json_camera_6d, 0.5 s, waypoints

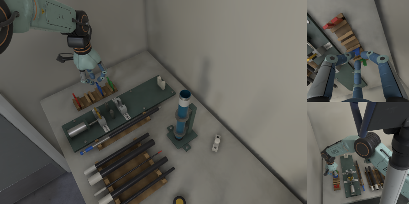R -233 -92 841, 3 58 81, 42 -74 52, 18, tips 0 -17 146, 14 8 146, -15 8 146. Camera 694, -3 -58 -81
{"arm": {"position": [-0.233, -0.092, 0.841], "rotation": [-0.905, -0.329, 0.269, 0.424, -0.744, 0.517], "gripper": 0.018, "thumb": [0.000, -0.017, 0.146], "index": [0.014, 0.008, 0.146], "middle": [-0.015, 0.008, 0.146]}}

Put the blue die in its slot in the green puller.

{"arm": {"position": [-0.230, -0.074, 0.866], "rotation": [-0.905, -0.330, 0.269, 0.424, -0.744, 0.516], "gripper": 0.018, "thumb": [0.000, -0.018, 0.146], "index": [0.014, 0.008, 0.146], "middle": [-0.015, 0.008, 0.146]}}
